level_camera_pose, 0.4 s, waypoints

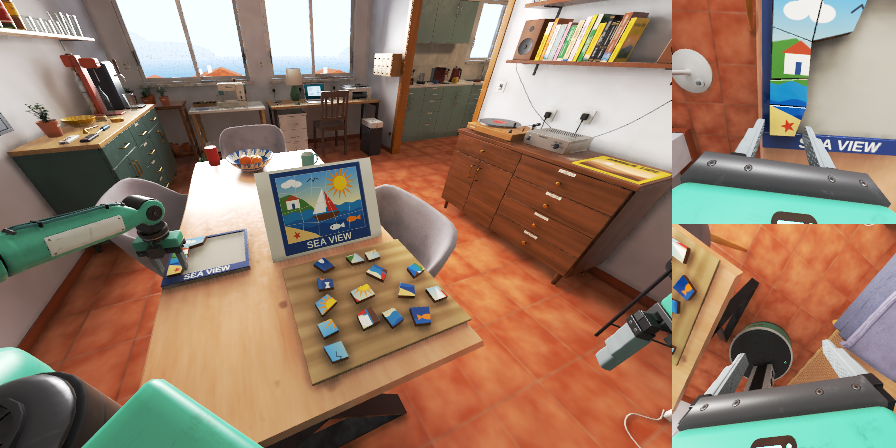R 415 329 131, 0 100 0, 91 0 -42, 110. L -504 539 528, -2 100 0, 97 2 22, 57. Base. Camera 582, 0 58 82, 100 0 0
R604582283500600500591500458110 L374635382498600500597502522057 B500500500

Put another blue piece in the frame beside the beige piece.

R604582283500600500591500459110 L388629381498600501600502507057
